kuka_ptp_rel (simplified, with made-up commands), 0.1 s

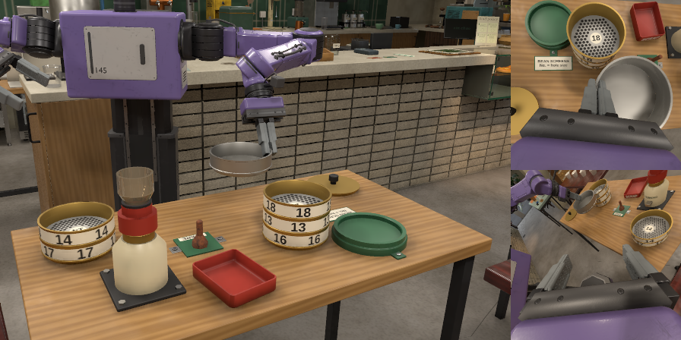R joints 114 63 68 108 135 60 -61, 487 -112 281, 2 85 -52, 92 -22 -33, 94. L joints 91 95 84 128 36 77 36, 479 416 153, 53 17 -83, 30 -95 -1, 6. Torso joints 741. Base. Camera 1564 365 491, -94 2 -34, 1 100 2

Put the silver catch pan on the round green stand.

L: PTP_REL {A1 0.57, A2 -1.07, A3 0.05, A4 -3.82, A5 -0.02, A6 0.92, A7 -0.03}
L: GRIP(0.2)
